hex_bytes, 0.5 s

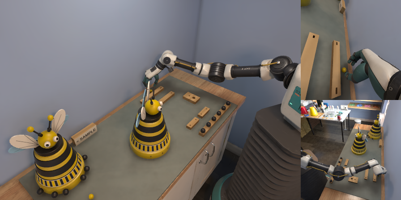R -2 858 1205, -5 100 7, -94 -3 -33, 32, tips 15 23 124, 24 70 125, 6 70 125, -10 40 66, -21 39 60. Base. Camera 928, -1 63 77, 100 1 0

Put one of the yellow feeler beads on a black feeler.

7FB7FF932800800800AB2800800800800800800800800800800800800800800800800800800
